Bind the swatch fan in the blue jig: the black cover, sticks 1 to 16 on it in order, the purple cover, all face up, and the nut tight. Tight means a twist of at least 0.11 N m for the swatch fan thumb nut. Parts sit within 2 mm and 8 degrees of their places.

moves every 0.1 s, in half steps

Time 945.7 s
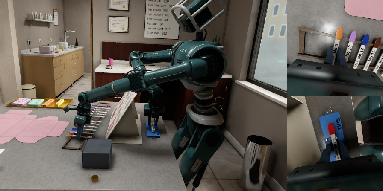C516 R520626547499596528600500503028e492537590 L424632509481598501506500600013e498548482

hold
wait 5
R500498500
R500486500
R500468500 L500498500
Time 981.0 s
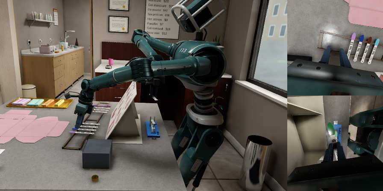C516 R519590556499600509598500521012e494504617 L427613500473596501506500600029e501532463

R519610455502532502500
R514596465502526502500
R509572479502516500500
R504546492500506500500
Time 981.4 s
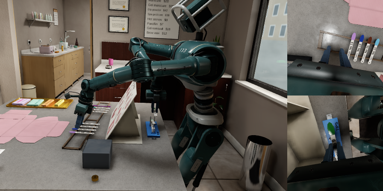C516 R522607550500599511600500505012e491517602 L427613500473596502506500600029e501532463

R500522498
hold
hold
hold
R496506492
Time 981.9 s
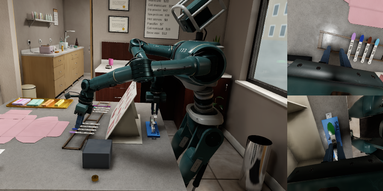C516 R522610549499599511600500505012e490519601 L427613500473596502506500600029e501532463

R491512487
R491514485
R493514490
R496512494
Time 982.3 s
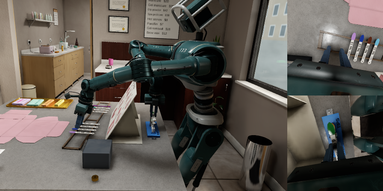C516 R520612547499599511600500505012e490521599 L427613500473596502506500600029e501532463

R498508498
R500506500
R500508500
R500508500
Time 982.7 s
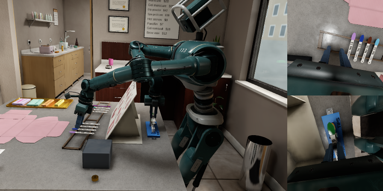C516 R520614547499599511600500505012e490522599 L427613500473596502506500600029e501532463

R500508500
R500510500
R500510500
hold
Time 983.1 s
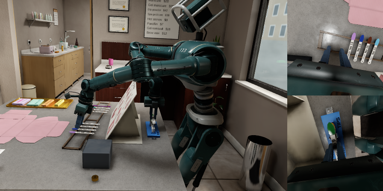C516 R520616547499599511600500505012e490523598 L427613500473596502506500600029e501532463

hold
hold
R500506500
R500514500
R500524500
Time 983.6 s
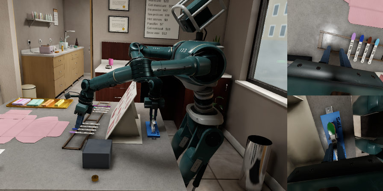C516 R520618547499599511600500505012e490524598 L427613500473596502506500600029e501532463

R500530500
R500528500
R500518500
R500508500
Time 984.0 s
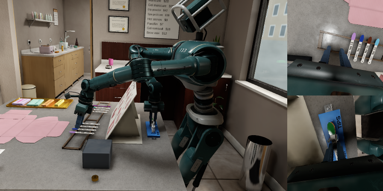C516 R520623547499599511600500505012e490528597 L427613500473596502506500600029e501532463

R500502500500500500516
hold
hold
hold
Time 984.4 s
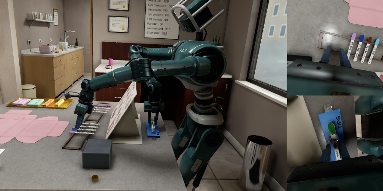C516 R520623547499599511600500505028e490528597 L427613500473596502506500600029e501532463

R500498500
R500486500e502484498
R500470502
R500440502500498500500
